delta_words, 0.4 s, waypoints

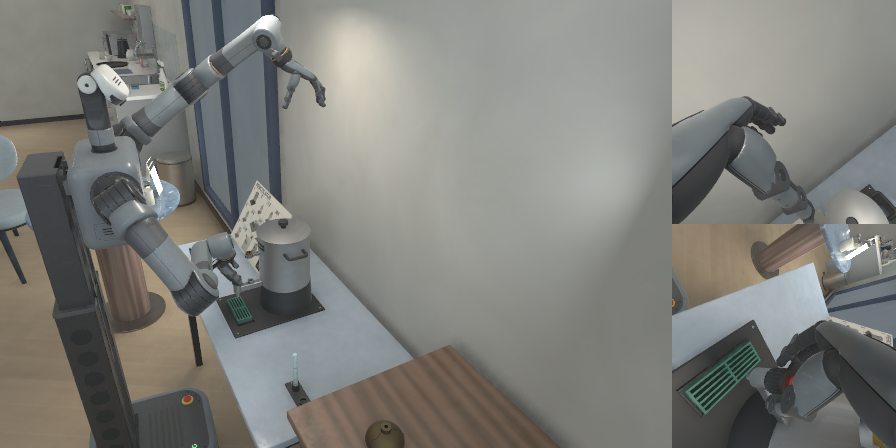R -340 955 1379, 44 89 13, -60 18 78, 38, tips 17 19 124, 26 74 125, 6 74 125, -13 41 62. L -92 336 1439, 0 100 0, -93 0 -38, 96, tips 17 13 122, 29 -106 123, 6 -107 125, -18 -107 121. Base. Camera 1115, 1 46 89, 100 -2 0

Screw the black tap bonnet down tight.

R right 1 near 2 ccw 34 close 1t499499500i500500500m500499500r500499505 L right 0 B501500500
